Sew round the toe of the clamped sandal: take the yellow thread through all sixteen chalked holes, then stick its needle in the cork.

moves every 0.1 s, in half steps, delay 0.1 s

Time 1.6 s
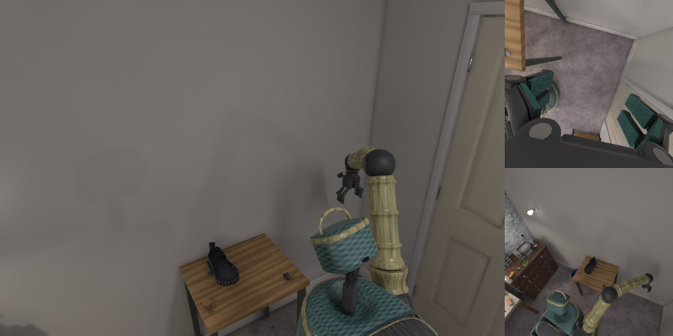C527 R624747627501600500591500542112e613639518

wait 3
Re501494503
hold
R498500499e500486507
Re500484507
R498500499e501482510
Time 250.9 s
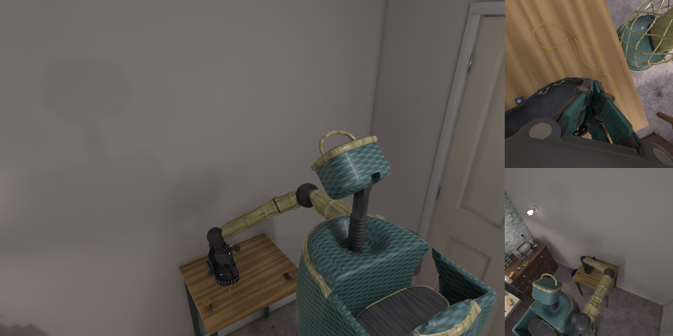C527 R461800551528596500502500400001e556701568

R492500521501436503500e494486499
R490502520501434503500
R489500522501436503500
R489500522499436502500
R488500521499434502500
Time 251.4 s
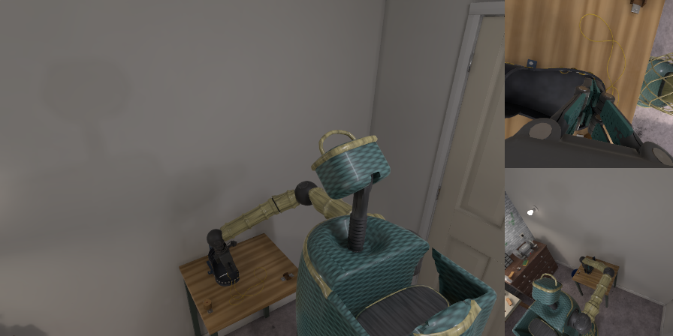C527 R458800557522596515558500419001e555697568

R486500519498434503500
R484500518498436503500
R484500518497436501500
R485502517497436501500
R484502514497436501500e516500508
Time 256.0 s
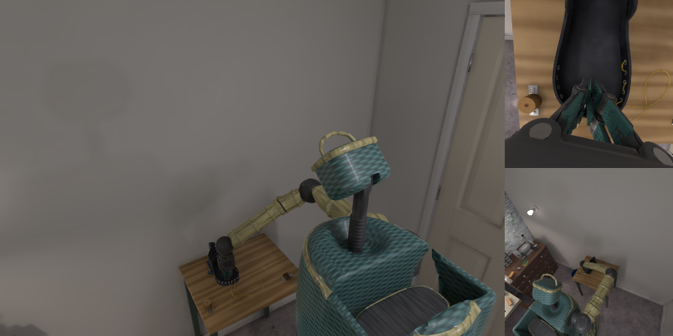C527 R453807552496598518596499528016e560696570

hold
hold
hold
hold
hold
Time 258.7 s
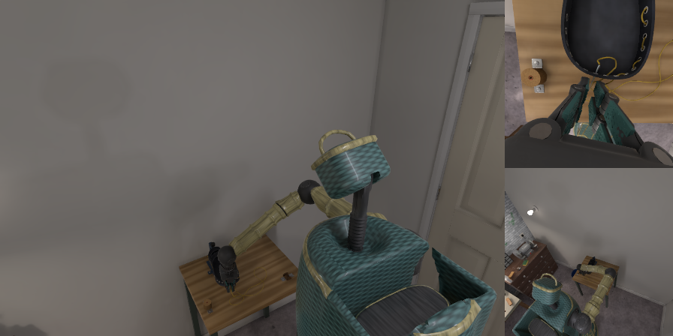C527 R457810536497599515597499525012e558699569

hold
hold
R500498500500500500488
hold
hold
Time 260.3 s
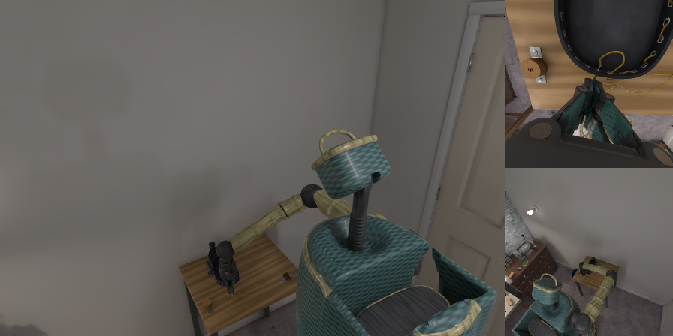C527 R458810533503600491597500525001e562705570

R503500488490500497500
R503502488
R503504488496500500500
R503504488
R503500488496502500500
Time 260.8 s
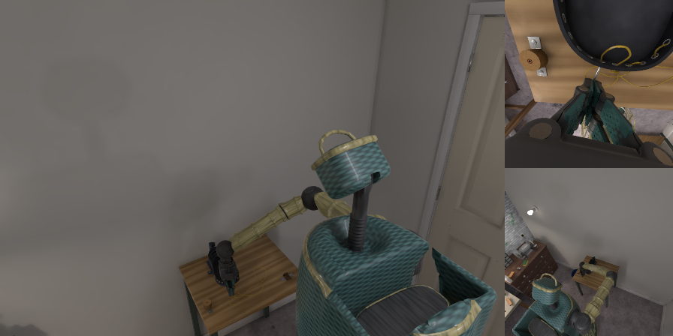C527 R459811530504599485597500525001e563707570

R503498488494502499500
R502498489491502499500
R502498489493502500500
R502498489493504500500
R503498488494502499500
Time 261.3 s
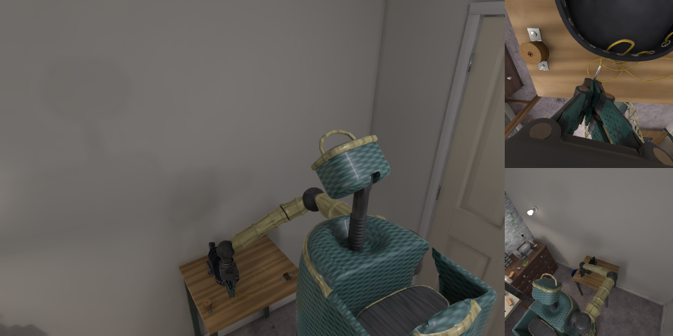C527 R460811527504598479597501523001e564709571

R503498488496502500500
R501498487496502500500
R502498489496502500500
R502498489496502500500
R502496489496502500500
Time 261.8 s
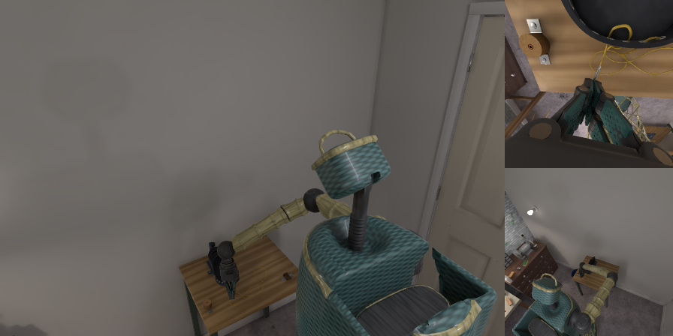C527 R460810523504597474598501521001e565711571

R502498492
hold
hold
hold
R500494484494502499500
R505484465485504498500
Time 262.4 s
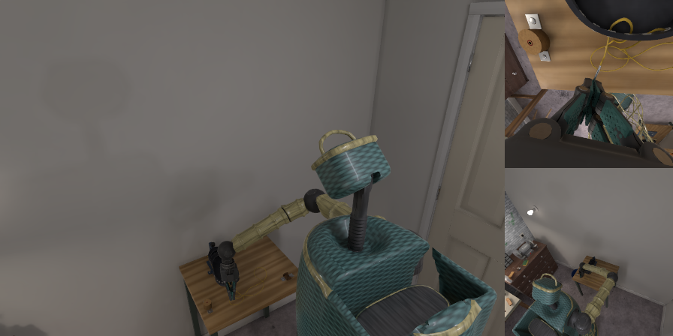C527 R460810522504596472598501520001e566711571

R510464438473510498500
R513442417463514499500
R509418407455516501500
R505400412450518502500
R497384423449520504500
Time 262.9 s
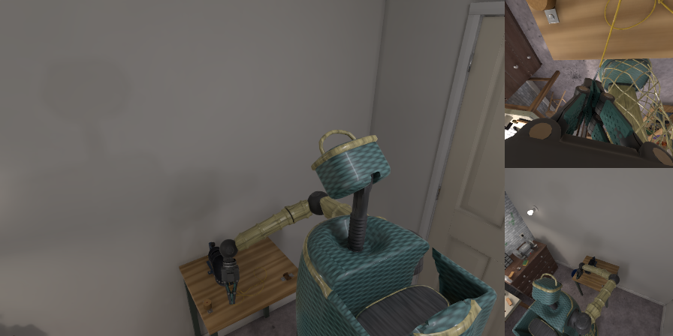C527 R462795503500584446600505508001e574718572

R493376438449522507500
R489370449453522509500
R488370455456522511500
R485366463460524511500
R484366469465524511500
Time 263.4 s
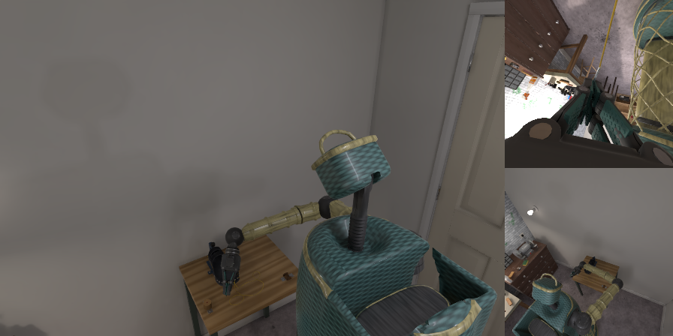C527 R460758488479552418598512482001e586725574

R483364478467524513500
R483364482468524514500
R486364489471522513500
R488362493474522512500
R488362497474520512500
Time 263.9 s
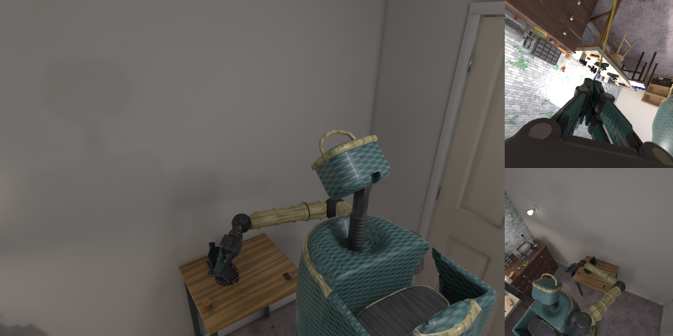C527 R456726484459529414591514461001e592725575

R490360501476520513500
R491362506476518513500e508486507
R497362510476516513500e503480507
R499362513477516514500
R499362518480514514500
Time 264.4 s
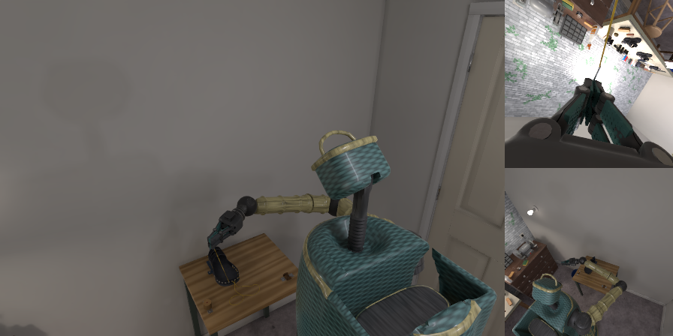C527 R454685486441504419580513442001e593719577

R500366519480514514500
R499366521480514514500e496464507
R503364523481512512500e495452509
R504366524484512511500
R506366525486512512500
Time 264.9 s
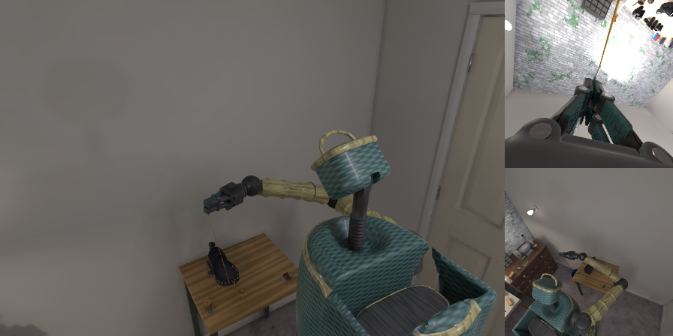C527 R454653492433487427573511432001e592708579

R505370526486512512500
R505370526487510511500e500432507
R503368525488510509500e499422506
R506366525489512510500e501416505
R506370525490512508500
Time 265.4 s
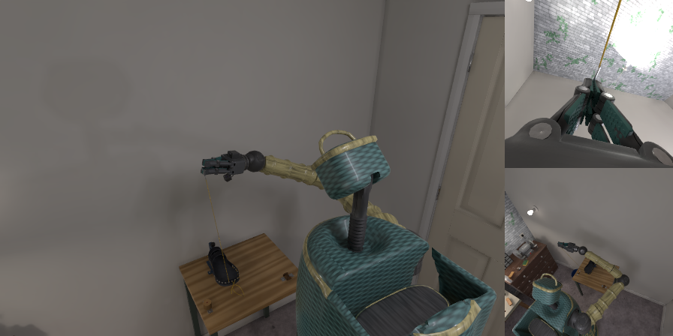C527 R455618499428473436565509424001e592689581

R507370523490512508500
R505370522491512506500e503416495
R505366522493512508500e508404491
R505370522494512506500e517396487
R505368522494512506500e516394482
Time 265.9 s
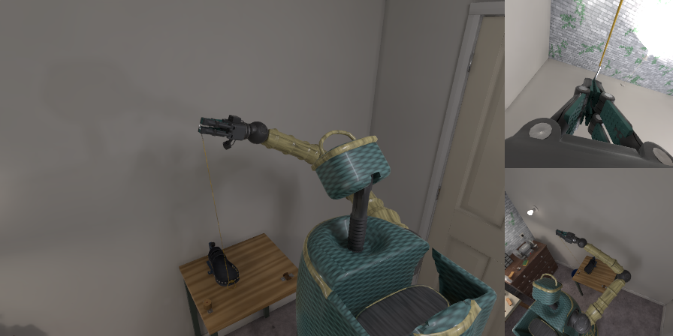C527 R456583506424464446556507417001e594663579

R505368522494512506500e513400478
R504368524494512506500e511404474
R504374524495512504500e511404470
R504380521495512504500
R505392519495510504500
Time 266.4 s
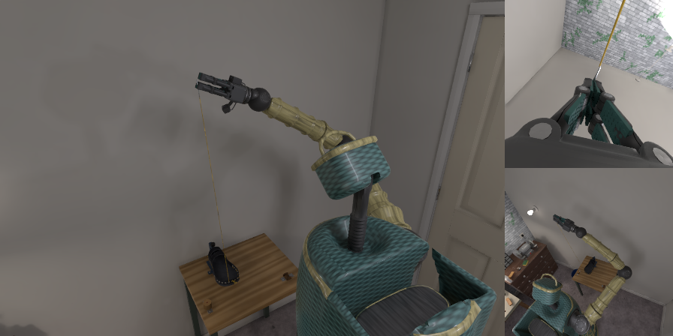C527 R458545513420458456546506411001e596638571

R505412515497508505500
R503438511498506503500
R499458509
R499474502499502502500
R498488499499502502500
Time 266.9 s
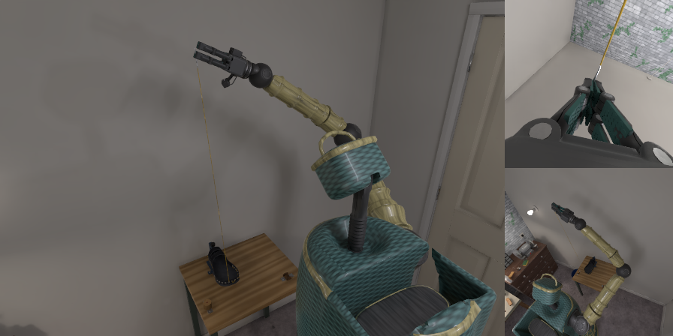C527 R458530516419456460542505409001e596628567

hold
hold
hold
hold
hold
R499516502502500497500
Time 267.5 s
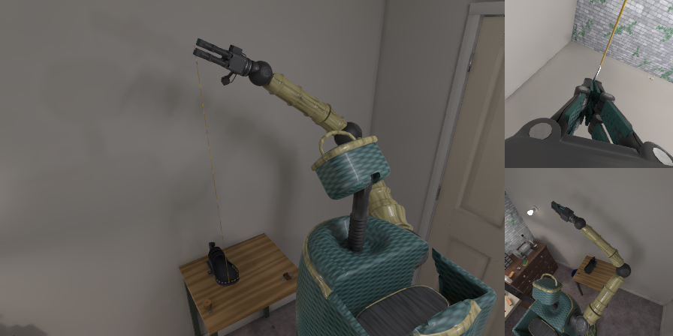C527 R458529516419456461541505409001e596628567

R500538507507500492500
R501572517513498487500e518534520
R499600525517496480500e522546525
R500620528523496474500e528546524
R497628524526496469500e529536518
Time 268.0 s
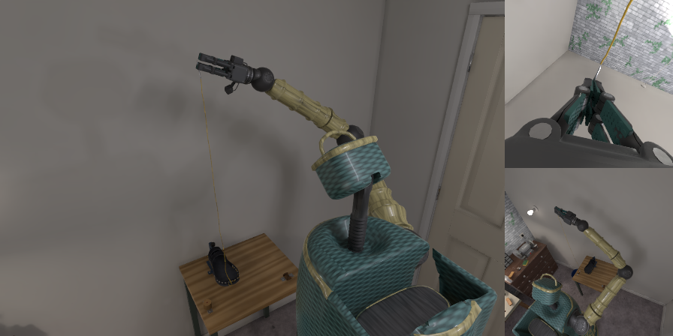C527 R459547520415470456543509410001e602636571

R501626522525498466500e535522512
R505626522526500464500e544506505
R514628523525502463500e556494501
R524626522520504463500e563488496
R531624526517510464500
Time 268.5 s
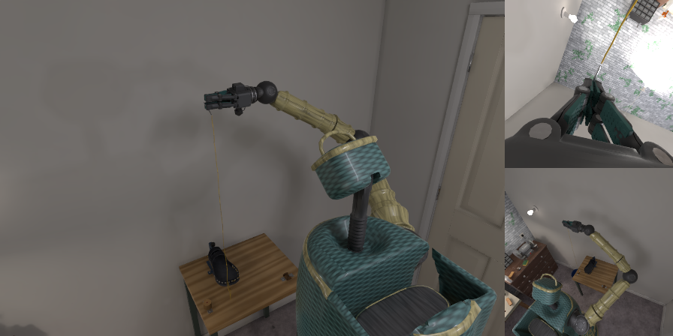C527 R461581526412506453547515413001e615639573

R536622529513516463500
R535622535507520465500
R531622542503524464500
R524622552500528465500
R521622557499532467500
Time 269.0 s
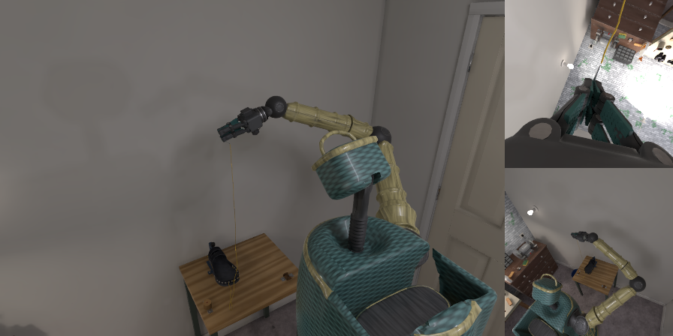C527 R470615536412537469536508407001e634633569

R520622559498534468500e544456470
R522618560497536470500e533452469
R523618563499538471500e525450466
R523620563504540474500e514448466
R524618561509540477500e506442464
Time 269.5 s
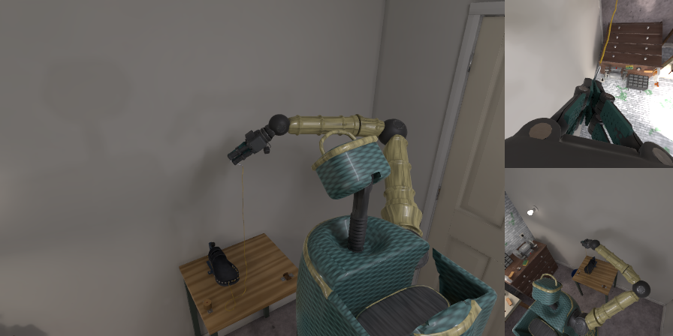C527 R476648553420559496505500400001e642622561

R527616559512542479500e495436462
R530616558518542483500e483438462
R531618554523542486500e469448470
R523620542524542491500e449468488
R515618530523540493500e433494511
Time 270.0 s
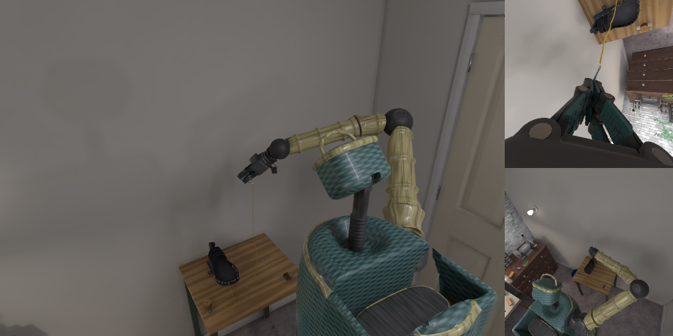C527 R485683570436567537465518408001e637610554

R501622510519540495500e409516527
R490626494515540498500e381528533
R477626477507542497500e358536533
R468622464498542496500
R463620454486544496500
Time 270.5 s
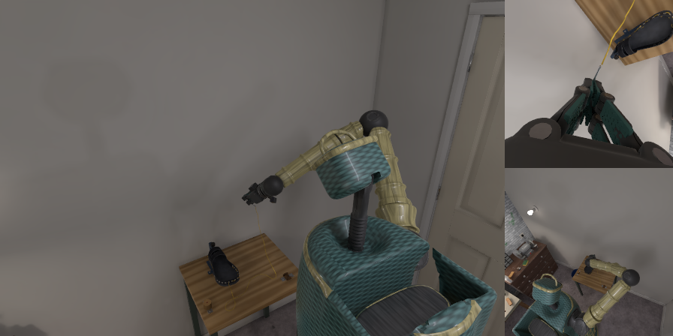C527 R483715568458565563435527429001e607618562

R460616450474544496500
R464614452464542497500
R469610455460538497500
R475606457455536496500
R477602458453534497500
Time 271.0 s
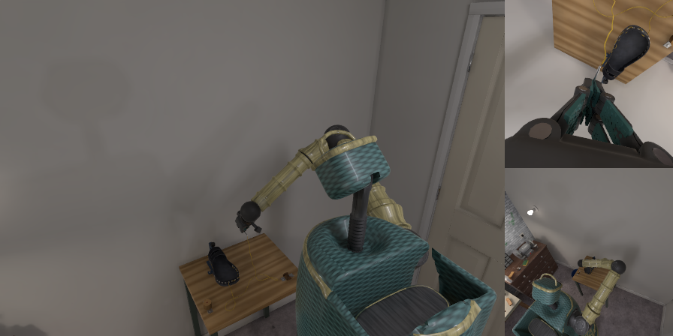C527 R475743557482582554414514450001e580637567

R474602461453532497500
R471604463451532496500
R463608464452530494500e472618523
R458612465452528494500e472628518
R453614474454528495500e466636510
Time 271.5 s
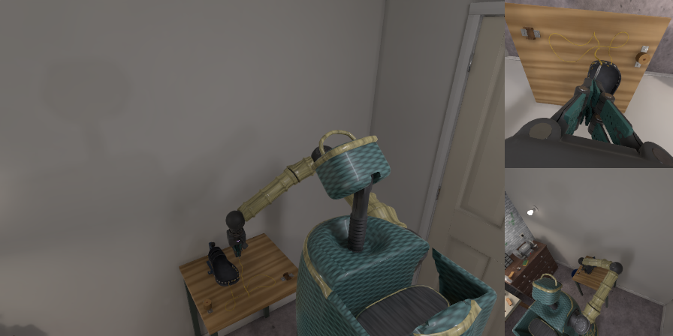C527 R466774546499599512402501478001e570666573

R447612487456526495500
R447592510472518497500
R450570535488508500500
R460552543
R473546537
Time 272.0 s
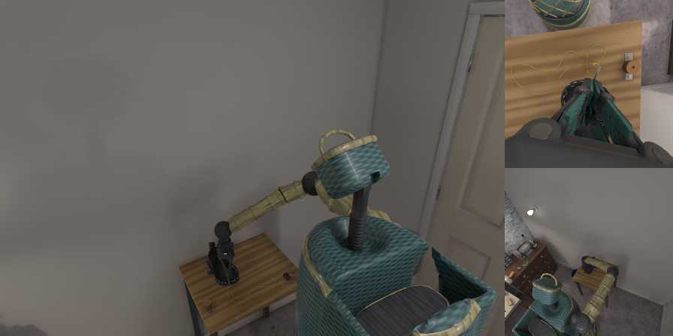C527 R453796548502599489400501492001e561692571

R485542524
R494538513
R498528503
R500514500
R500506500
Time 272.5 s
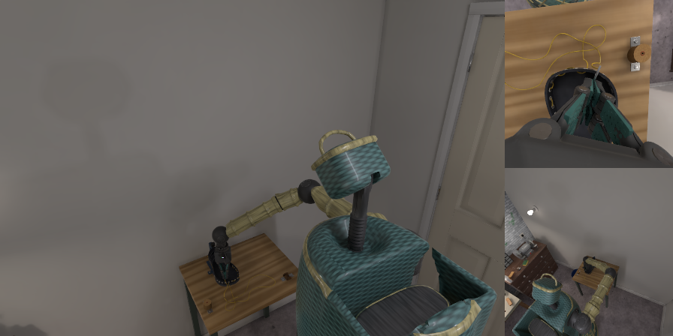C527 R451806553502599490400501491001e558698569

hold
hold
hold
hold
hold
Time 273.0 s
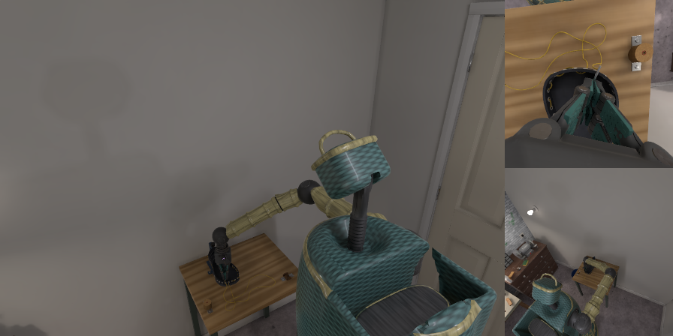C527 R451807553502599490400501491001e558698569

R500502500
R501506498
R501510498
R500510500
R500506500
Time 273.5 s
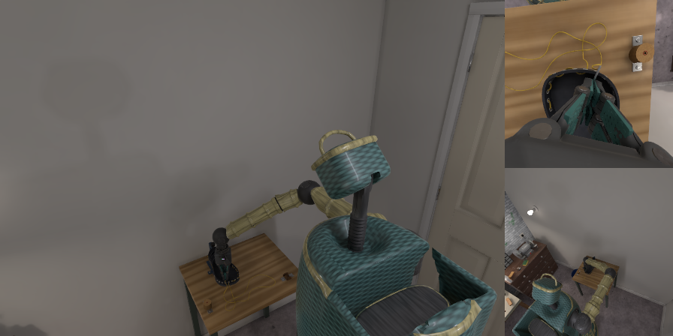C527 R451808552502599490400501491001e558699569

R500502500499500502510
R501500498499500502506
R501500498500500500500
hold
R498498499
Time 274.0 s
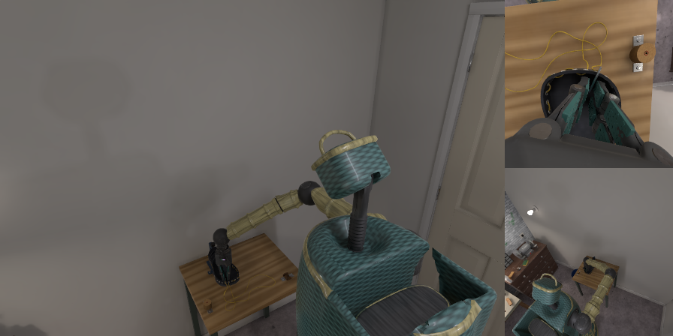C527 R451809552501599489400500491012e558699569

R498490499496500500500
R499480497489500498500
R501468494480500497500
R503460488473500498500
R501466482466500498500
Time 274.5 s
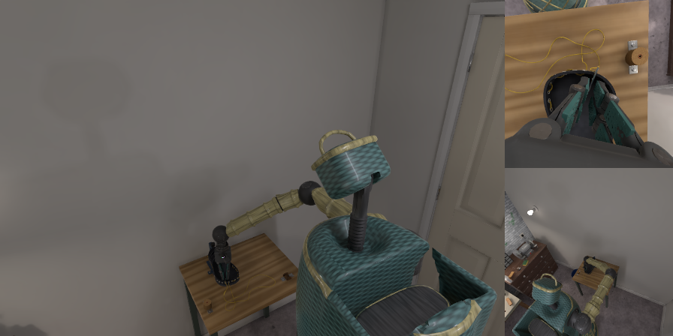C527 R451802551502597477400500491012e561700570

R502478478463500496500
R503488472460500497500
R502490471462500498500
R502496471464500497500
R502498471467500496500
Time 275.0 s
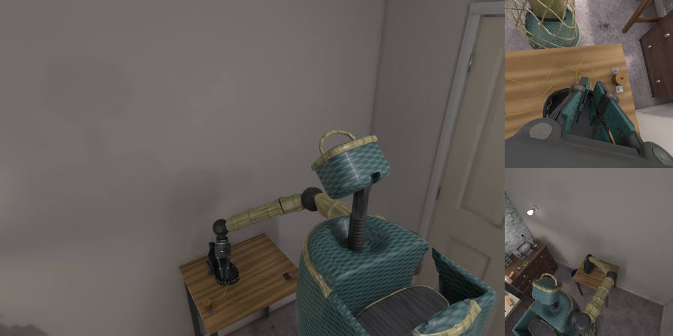C527 R451798544505584445400500491012e563712569

R502502478473500498500
R501504487484500500500
R501502494493500500500
R500500496
hold
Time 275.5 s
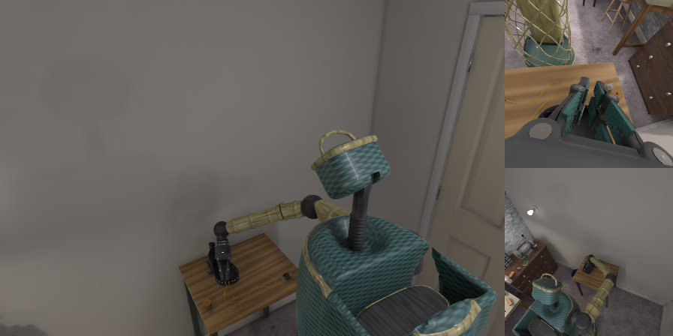C527 R452799541506575434400500491012e562718568

hold
hold
R499504497498500499500
R500506493
R500508493
R500508496
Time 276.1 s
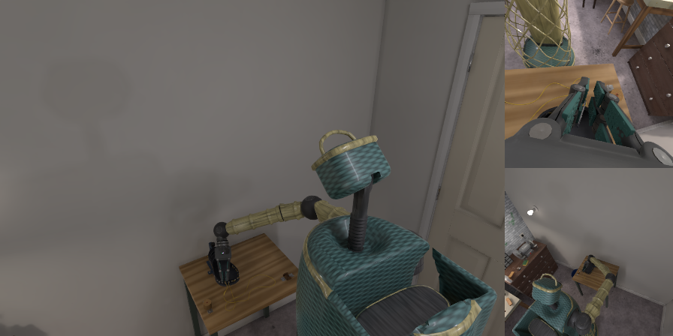C527 R452800539506575434400500491012e562719567

hold
R501502498
R500500500501500498488
hold
hold
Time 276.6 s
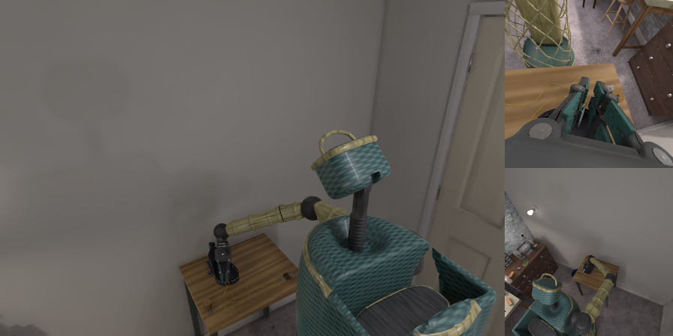C527 R452801539506575434400501491001e562719567

hold
hold
hold
R500496496503500502500
R499492490508500502500
R501486482517500503500
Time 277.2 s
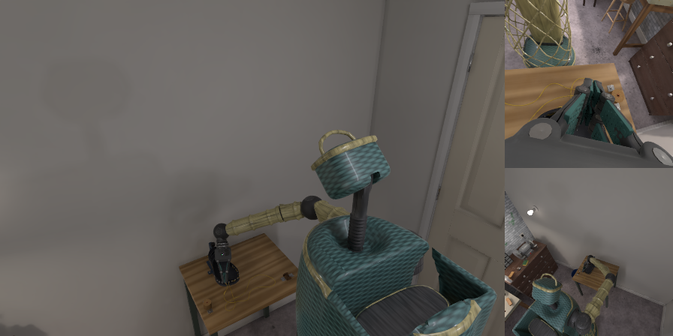C527 R452800538506577436400500491001e562718568

R504482474524500503500
R503482464527500502500
R504486455525500501500
R504494451518500501500e495472504
R503504453510500499500
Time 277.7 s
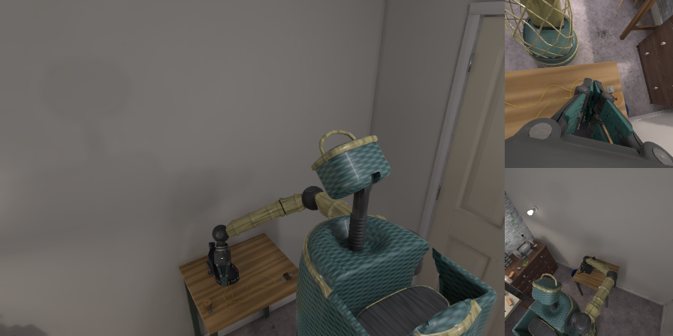C527 R453797527504589455400500491001e563706571

R503516469
R501520487
R499518497500500500500
R500510500
R500504500
